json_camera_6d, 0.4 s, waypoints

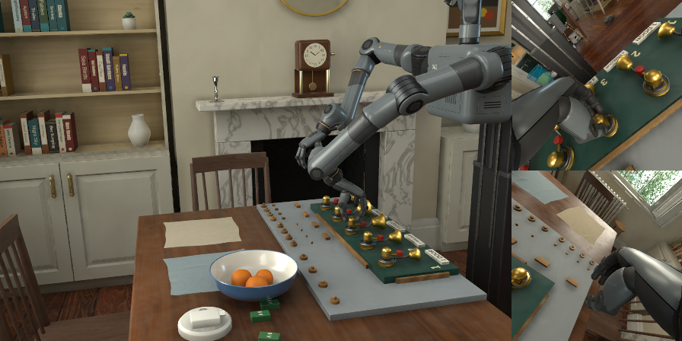R 218 -25 2033, 4 97 24, -98 9 -18, 31, tips 17 23 123, 26 71 125, 6 71 124, -13 40 67. L 318 153 1673, 3 97 24, -100 5 -8, 21, tips 16 -26 124, 25 -62 124, 6 -65 125, -14 -42 56. Base. Camera 654, -3 -97 -24
{"right": {"position": [0.218, -0.025, 2.033], "rotation": [0.198, 0.229, -0.953, -0.979, 0.086, -0.183], "gripper": 0.031, "thumb": [0.017, 0.023, 0.123], "index": [0.026, 0.071, 0.125], "middle": [0.006, 0.071, 0.124], "ring": [-0.013, 0.040, 0.067]}, "left": {"position": [0.318, 0.153, 1.673], "rotation": [0.090, 0.233, -0.968, -0.995, 0.053, -0.080], "gripper": 0.021, "thumb": [0.016, -0.026, 0.124], "index": [0.025, -0.062, 0.124], "middle": [0.006, -0.065, 0.125], "ring": [-0.014, -0.042, 0.056]}, "base": [0.000, 0.000, 0.000]}

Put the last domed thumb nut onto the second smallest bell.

{"right": {"position": [0.218, -0.025, 2.033], "rotation": [0.198, 0.230, -0.953, -0.979, 0.086, -0.183], "gripper": 0.031, "thumb": [0.017, 0.023, 0.123], "index": [0.026, 0.071, 0.124], "middle": [0.006, 0.071, 0.124], "ring": [-0.013, 0.040, 0.067]}, "left": {"position": [0.320, 0.151, 1.676], "rotation": [0.776, 0.126, -0.617, -0.629, 0.209, -0.749], "gripper": 0.031, "thumb": [0.017, -0.022, 0.124], "index": [0.026, -0.069, 0.125], "middle": [0.006, -0.070, 0.125], "ring": [-0.014, -0.041, 0.061]}, "base": [0.000, 0.000, 0.000]}
